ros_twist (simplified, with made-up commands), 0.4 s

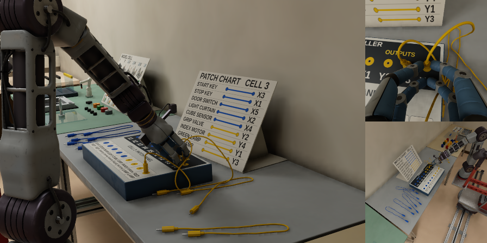R 755 215 85, 58 7 -81, 13 -99 0, 9, tips 18 -10 147, 18 15 147, -18 8 146, -18 -5 146. Base. Camera 203 -1000 510, 42 88 -23, 90 -44 -6

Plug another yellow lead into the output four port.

twist: {linear: {x: 0.000, y: 0.000, z: -0.013}, angular: {x: 0.00, y: 0.00, z: 0.00}}
gripper: {position: 0.000}
thumb: {thumb_x: 0.000, thumb_y: 0.000, thumb_z: 0.000}
index: {index_x: -0.003, index_y: -0.003, index_z: 0.000}
middle: {middle_x: 0.000, middle_y: 0.000, middle_z: 0.000}
ring: {ring_x: 0.000, ring_y: 0.000, ring_z: 0.000}
cmd_vel: {linear: {x: 0.000, y: 0.000}, angular: {z: 0.000}}
